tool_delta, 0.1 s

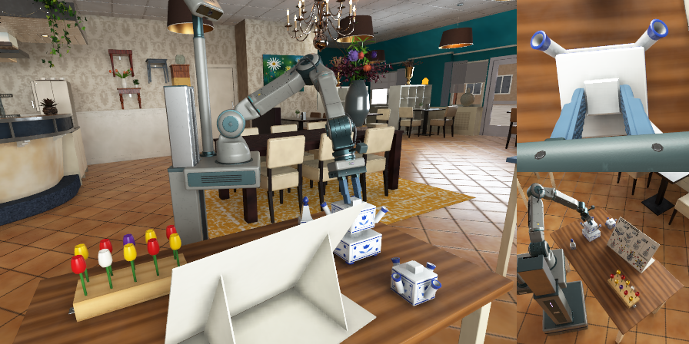R 278 306 836, 14 95 -29, -91 0 -42, 34. Base. Camera 487, -1 24 97, 100 4 0

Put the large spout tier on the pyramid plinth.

R494500512500500500492
